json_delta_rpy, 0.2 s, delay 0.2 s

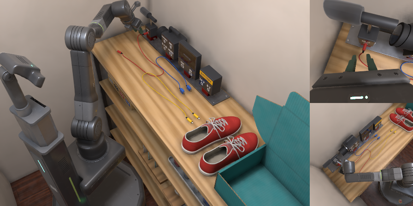R 655 140 91, 50 -1 -86, -1 -100 0, 30. Camera -485 -848 1110, 54 42 -73, 59 -81 -3

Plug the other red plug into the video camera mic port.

{"arm": {"position": {"x": -13.8, "y": 3.6, "z": -2.6}, "rotation": {"roll": -0.1, "pitch": -0.1, "yaw": 8.2}}}
